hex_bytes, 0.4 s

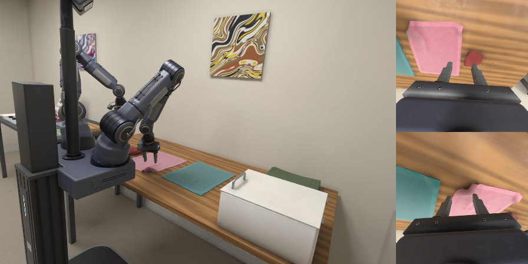R -235 457 1163, 5 95 32, -98 -1 18, 50. L -441 309 1355, 12 98 17, -82 0 57, 46. Base. Camera 550, 2 23 97, 100 -8 0

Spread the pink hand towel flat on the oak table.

8608038987CF7D677F8AA8037FE7FE800800800944800800800
